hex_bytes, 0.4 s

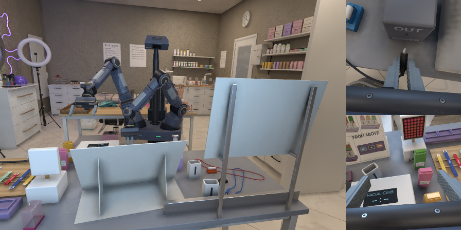R -493 274 1027, 11 52 -84, -99 0 -13, 110. L -247 499 1105, 12 87 -47, -97 0 -25, 11. Base. Camera 545, 1 25 97, 100 -4 0

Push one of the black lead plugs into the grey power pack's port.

80080080080080080000080A8007FA800800800FFC800800800
